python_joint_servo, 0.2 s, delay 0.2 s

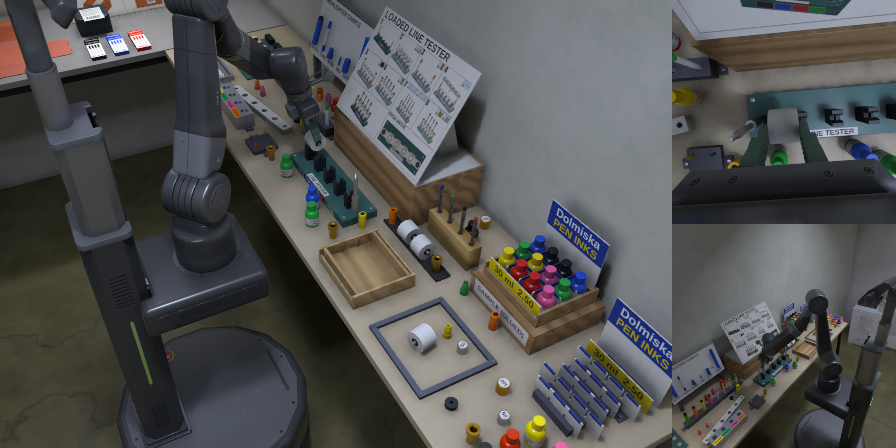R joints -40 22 109 -15 39 51, 435 189 127, 26 0 -97, 1 -100 0, 37. Torso joints 404. Base. Camera -170 -1174 1088, 33 68 -65, 89 -45 -1
arm.servo_j([-0.705, 0.376, 1.902, -0.263, 0.680, 0.889])
arm.gripper.move(0.037)
torso.move(0.404)
base.move(0.000, 0.000, 0.000)

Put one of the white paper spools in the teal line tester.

arm.servo_j([-0.707, 0.388, 1.914, -0.273, 0.656, 0.900])
arm.gripper.move(0.035)
